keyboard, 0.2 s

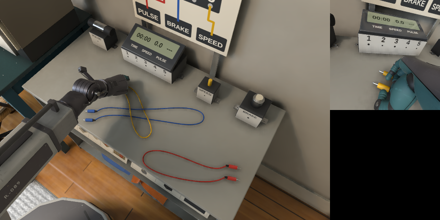R -226 820 599, -21 90 38, 88 0 48, 10, tips 17 28 104, 18 68 105, 6 36 87, -8 31 78, -18 32 71. Base. Camera 827, -3 86 50, 100 3 0

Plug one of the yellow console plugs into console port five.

> a1 f4 x1
